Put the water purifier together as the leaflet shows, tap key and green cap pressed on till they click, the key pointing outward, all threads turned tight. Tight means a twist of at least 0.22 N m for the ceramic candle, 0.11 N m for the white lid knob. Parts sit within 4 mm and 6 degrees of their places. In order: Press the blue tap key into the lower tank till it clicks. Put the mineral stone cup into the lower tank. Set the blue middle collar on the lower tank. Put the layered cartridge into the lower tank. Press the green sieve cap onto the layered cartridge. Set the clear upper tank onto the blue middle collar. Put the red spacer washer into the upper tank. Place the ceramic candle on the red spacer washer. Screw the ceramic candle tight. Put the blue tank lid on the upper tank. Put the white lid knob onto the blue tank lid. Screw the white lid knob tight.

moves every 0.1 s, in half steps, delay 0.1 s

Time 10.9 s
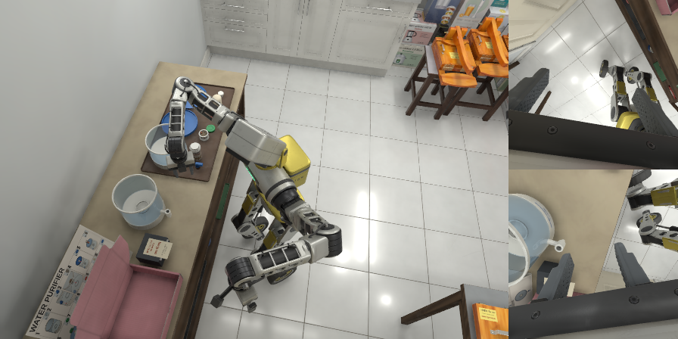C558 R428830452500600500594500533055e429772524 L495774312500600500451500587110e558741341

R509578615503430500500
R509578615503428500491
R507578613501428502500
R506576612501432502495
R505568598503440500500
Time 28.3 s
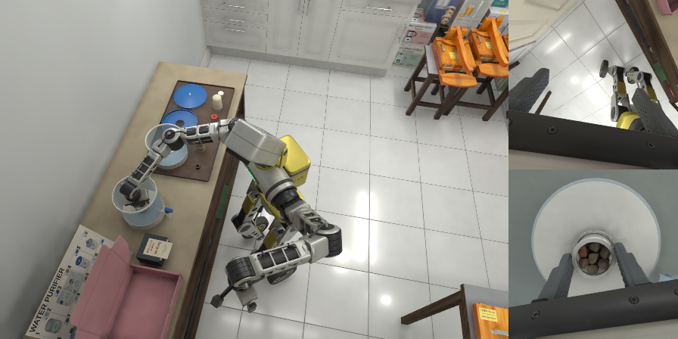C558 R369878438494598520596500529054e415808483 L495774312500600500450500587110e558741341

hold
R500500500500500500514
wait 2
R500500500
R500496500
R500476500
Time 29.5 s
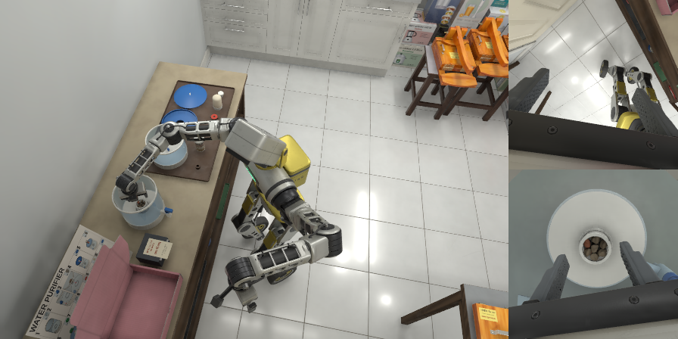C558 R369861438494598519596500529068e414800487 L495774311500600500450500587110e558741341

R523420576490500497500e512468597
R534462608488500494505
R539488625487500493500
R540502629488500494504
R540508629489500496500
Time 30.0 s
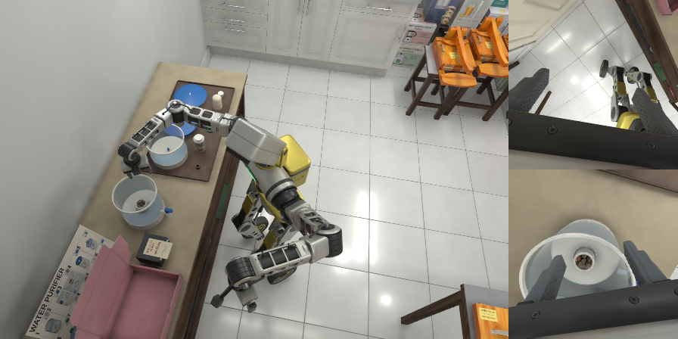C558 R376842460497599510596500530077e419793514 L495774312500600500450500587110e558741341

R541514630492500496503
R541516630
R540518629499500498504
R538518627499500498500
R540520629499500498504
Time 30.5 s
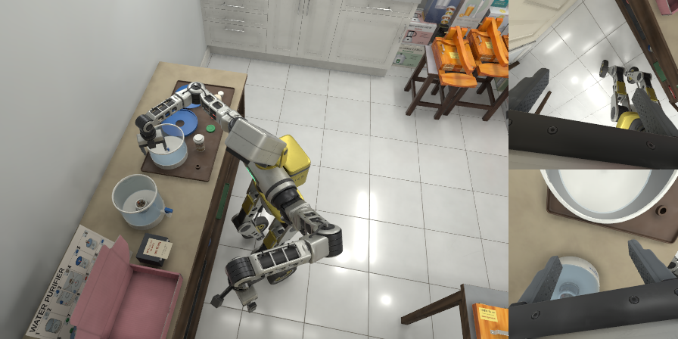C558 R386845495498600503595501530088e440795543 L495774312500600500450500587110e558741341

R540518629499500498500e590502554
R540518629499500498503e587504544
R537518629499502498500e584504536
R537518629499502498504e578500528
R540518629499500498500e570500519
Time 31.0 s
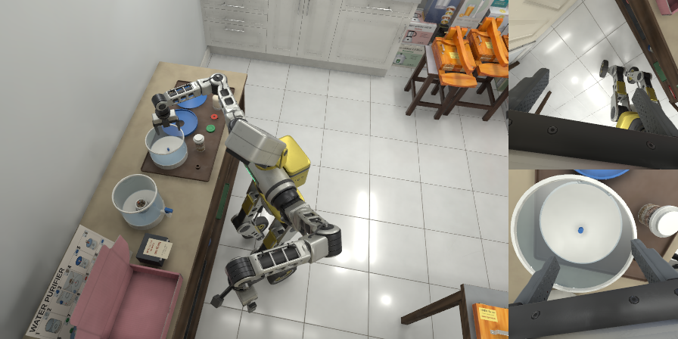C558 R397850530499600501596500529095e464795557 L495774312500600500451500587110e558741341

R538522627
R537542619500500500500
R534566608
R528586595500500500500
R523594581e497516500 Le502500499
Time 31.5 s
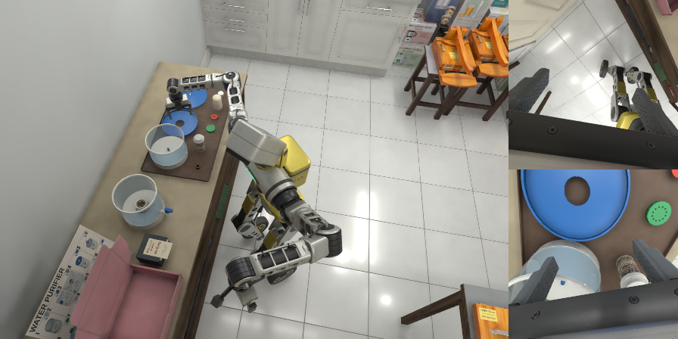C558 R407861563500600500596500529099e478795560 L496774312500600500450500587110e558741341

R519588566
R515574555
R510552538
R507532525
R503516513
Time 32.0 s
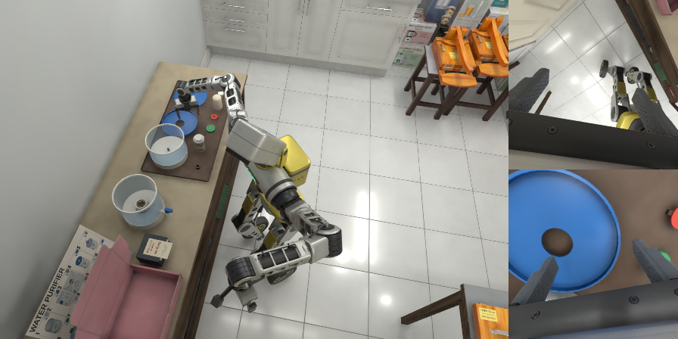C558 R412882580500600499596500529099e475799560 L495774312500600500450500587110e558741341

hold
hold
hold
R502518499
R502536499
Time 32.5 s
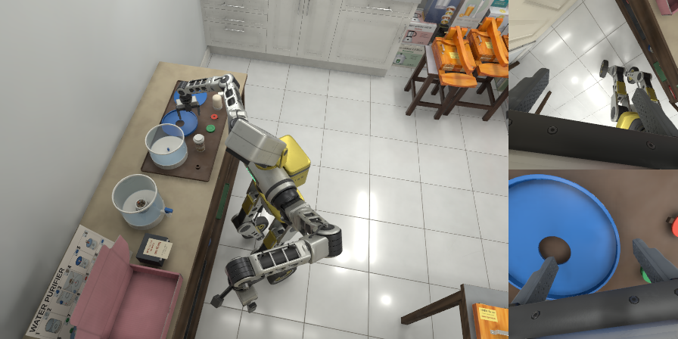C558 R412884582500600500596500529099e474799559 L495774312500600500450500587110e558741341

R500544500
R500544500
R500538500
R500528500
R500514500
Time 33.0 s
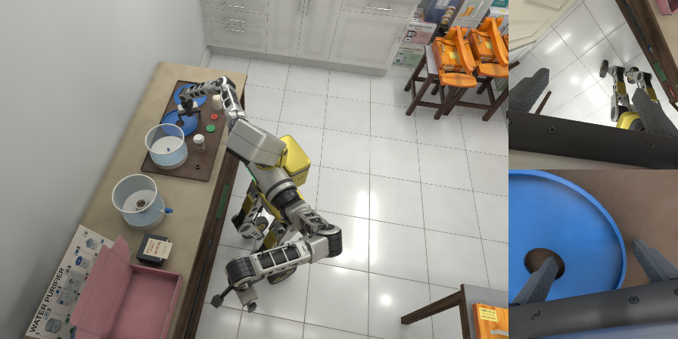C558 R412895582500600500596500529099e469802558 L495774312500600500450500587110e558741341

hold
hold
R501500502500500500460
R501500502500500500460
R501500502500500500460
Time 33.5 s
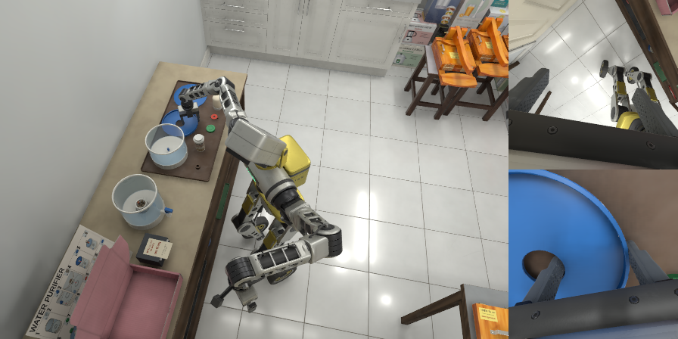C558 R412896582500600500596500529080e468802558 L495774312500600500450500587110e558741341

R500500500500500500490
R500500500500500500490
R500500500500500500490
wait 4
R500476500
R500446500
R499410498
R500382500e547482512
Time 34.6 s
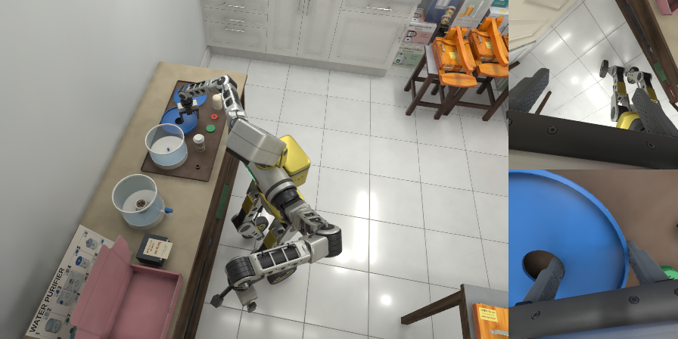C558 R412885582500600500595500530080e473799559 L495774312500600500450500587110e558741341

R500366500
R501366494
R494388467
R485418435
R478452400
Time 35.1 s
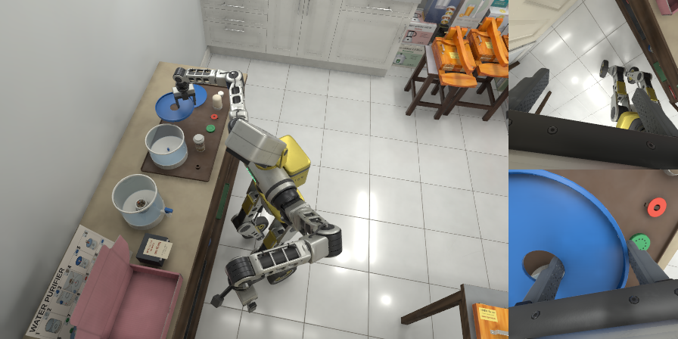C558 R412856577500600500596500529080e481794560 L496774312500600500450500587110e558741341

R474476376
R473486364e473506498
R473486361
R472486360
R473486361
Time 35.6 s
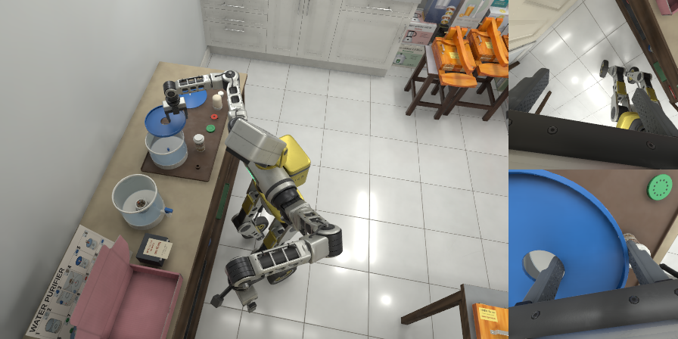C558 R404849540500600501596500529080e473793559 L495774312500600500450500587110e558741341

R471486363
R473486364
R473486364
R473486361
R473486361
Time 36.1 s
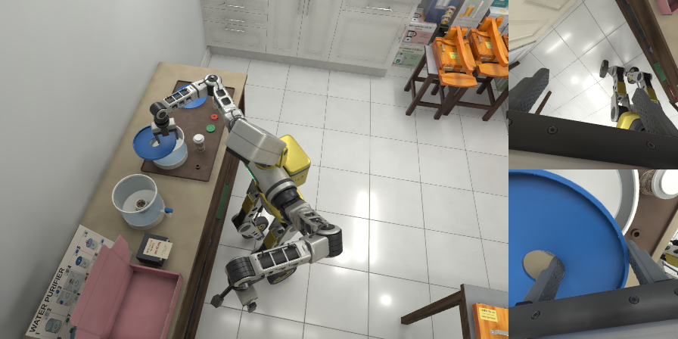C558 R398846506500600501596500529080e455794553 L495774312500600500450500587110e558741341

R473486364
R471484365
R473484364e412500409
R473486364e421496402
R474486368e432496396
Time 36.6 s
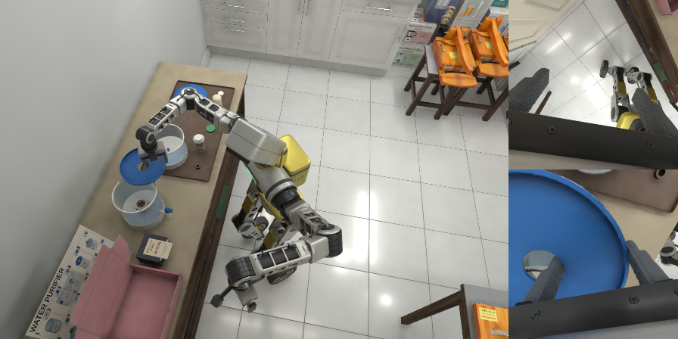C558 R390842469501600500596499529080e430796533 L495774312500600500450500587110e558741341

R476488384e449496403
R481488404e464494414
R486492433e478492439
R491494456
R495496481
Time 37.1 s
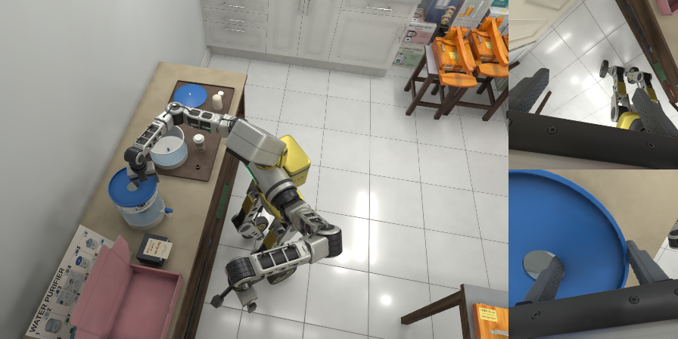C558 R385840442500600500596499529080e416794506 L495774311500600500450500587110e558741341

R498498494
hold
hold
R507512502504500495500
R510524503506500488500
R507526502505500491500
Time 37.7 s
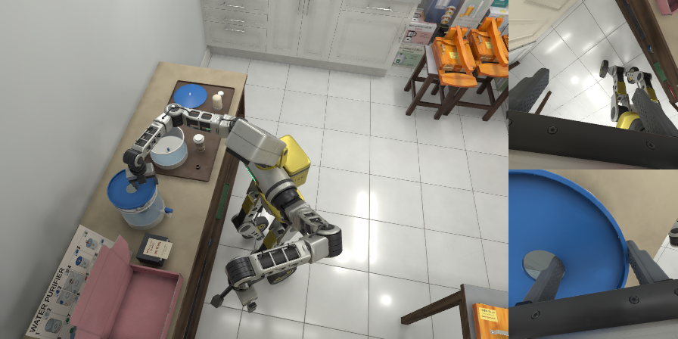C558 R386841442503600502596496529080e416795505 L495774312500600500450500587110e558741341

R498520501
R490510497
R485504497
R489508496498500504500
R496514498498500507500
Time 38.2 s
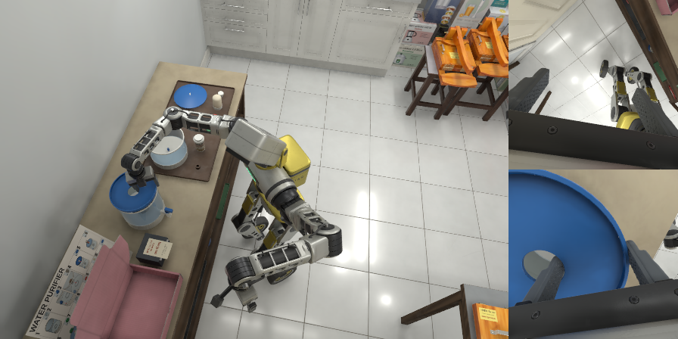C558 R384845441506600503595493529080e415797503 L495774312500600500450500587110e558741341

R500516500499500508500
R501514502498500507500
R503510500496500505500
R504506502495500504500
R503504500
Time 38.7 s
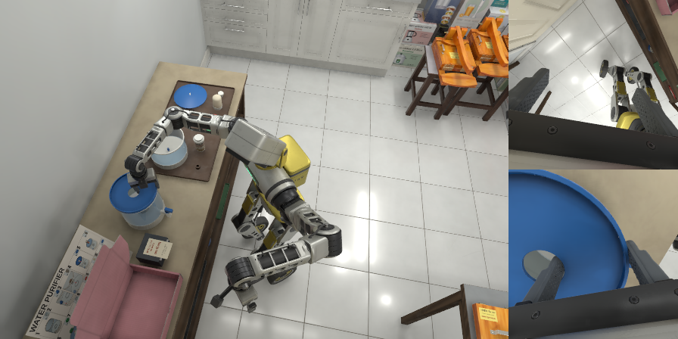C558 R384849441501600501596499529080e416798505 L495774312500600500450500587110e558741341

hold
R500500500
hold
R500500500500500500515
hold
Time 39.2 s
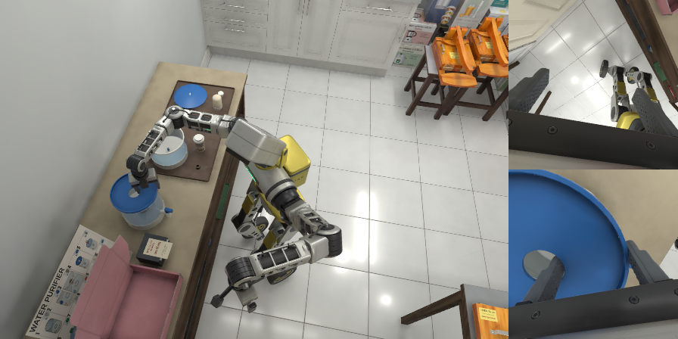C558 R385850441500600500596500530080e416798506 L495774312500600500450500587110e558741341

R500500500
hold
R501496502
R500476503
R505456509500498500500
R521448540500490500497
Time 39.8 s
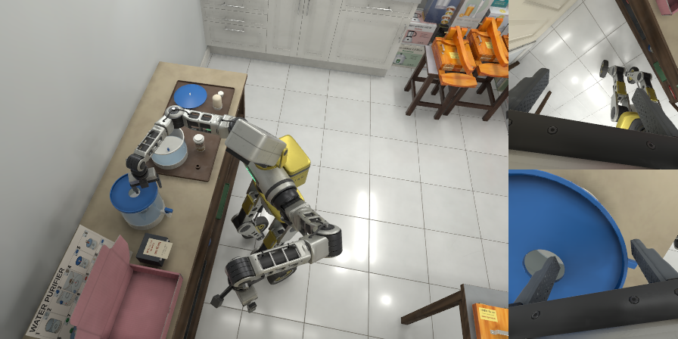C558 R385848442500600500596500529095e416798506 L495774312500600500450500587110e558741341

R541454575500484500500
R556474604500478500497
R563494616499474498496
R565510619500472497500
R567522618502472499500
